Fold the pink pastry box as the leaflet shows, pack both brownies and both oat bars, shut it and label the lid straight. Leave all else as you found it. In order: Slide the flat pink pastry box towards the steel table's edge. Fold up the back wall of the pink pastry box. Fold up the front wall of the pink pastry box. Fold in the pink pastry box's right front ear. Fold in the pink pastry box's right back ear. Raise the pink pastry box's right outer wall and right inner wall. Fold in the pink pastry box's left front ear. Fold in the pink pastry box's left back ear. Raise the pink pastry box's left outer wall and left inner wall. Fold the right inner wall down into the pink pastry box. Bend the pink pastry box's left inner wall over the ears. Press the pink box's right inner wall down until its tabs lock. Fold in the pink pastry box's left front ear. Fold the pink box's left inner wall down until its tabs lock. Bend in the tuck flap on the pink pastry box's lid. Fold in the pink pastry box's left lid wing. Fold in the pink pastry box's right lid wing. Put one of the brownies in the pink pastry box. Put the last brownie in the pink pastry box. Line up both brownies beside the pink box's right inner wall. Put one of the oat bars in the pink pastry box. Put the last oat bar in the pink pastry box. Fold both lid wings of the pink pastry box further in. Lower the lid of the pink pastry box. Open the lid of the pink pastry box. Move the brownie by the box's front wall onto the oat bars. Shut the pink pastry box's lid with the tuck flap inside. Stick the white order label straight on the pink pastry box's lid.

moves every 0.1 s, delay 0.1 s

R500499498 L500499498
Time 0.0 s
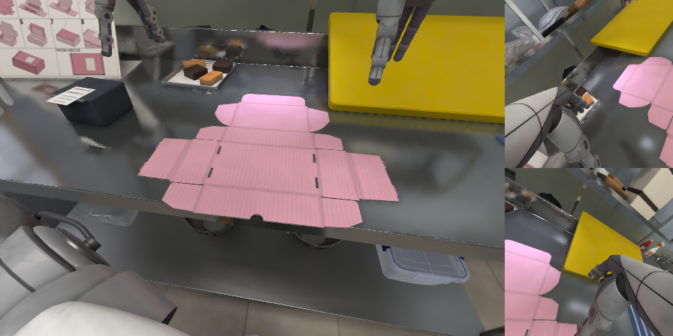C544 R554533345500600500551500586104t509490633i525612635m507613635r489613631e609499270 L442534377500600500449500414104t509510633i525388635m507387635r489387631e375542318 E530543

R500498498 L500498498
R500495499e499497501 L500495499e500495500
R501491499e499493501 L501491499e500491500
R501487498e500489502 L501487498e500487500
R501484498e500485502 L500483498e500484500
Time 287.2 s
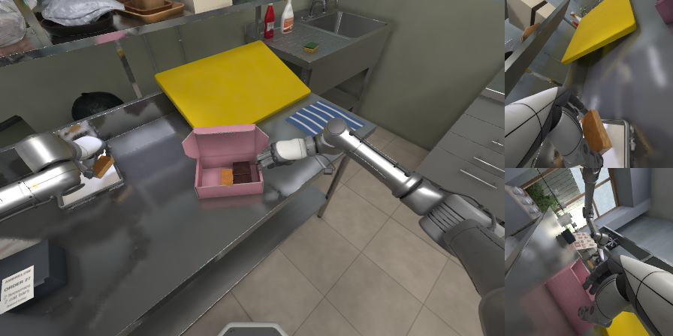C549 R514642374443578523419450469030t515528634i526574636m507573636r490544571e609607300 L383637371466593515481509402050t511495634i517404636m507453574r489455566e355584261 E500549

L556494487503496499500
L556493487503496500500
Ri499497500 L556493486502495500500
L557494486502495500500
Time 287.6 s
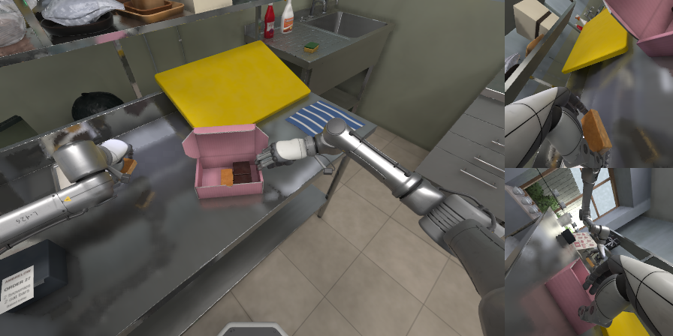C549 R514642374443578523419450469029t515528634i526573635m507573636r490544571e609607300 L403634366466592516487513402050t511495634i517404636m507453574r489455566e360593265 E500549

L558494486502495500500e531530530
L558495487502495500500e535529532
Ri500496499 L557495487502494500500e540528533
L556496488501494500500
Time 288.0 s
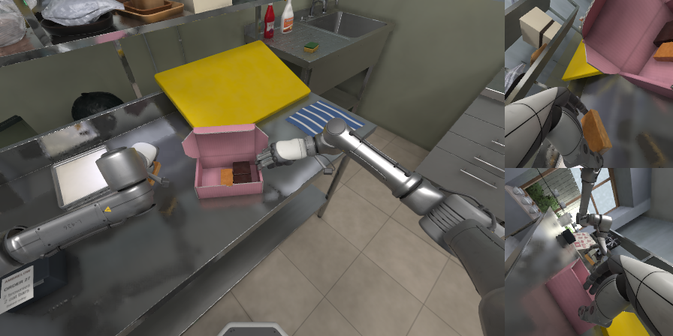C549 R514642374443579523419450468030t515528634i525574636m507573636r490544571e609607300 L426632360465592517494516402050t511495634i517404636m507453574r489455566e372606275 E500549

L555496488500494499500
Ri501497499 L552497492499494499500
L548498498498495499500e549515531
L543501508496495499500e546508531
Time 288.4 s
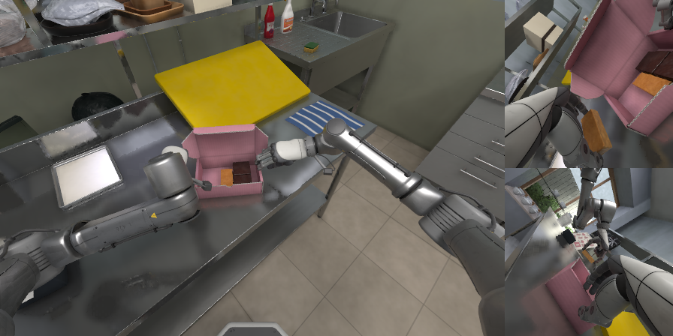C549 R514642374443578524419450468030t515528634i526574635m507573636r490544571e608607300 L450631355464592515504517402050t511495634i517404636m507453574r489455566e396618291 E500549

L538504519495494499500e545502531
Ri500496500 L533505527494494499500
L530505530494495499500
L521503521496497498500
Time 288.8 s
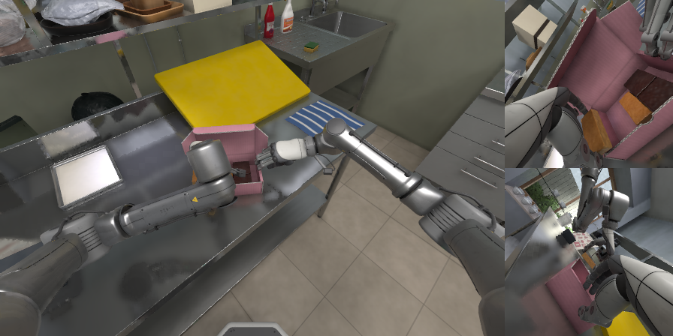C549 R514642374443578524419450469030t515528634i526574635m507573636r490544571e608607300 L465633363464593505513510401050t511495634i517404636m507453574r489455566e414618302 E500549

L509501509498499499500
hold
Ri500495499
Ri500495499 L498499499501500499500
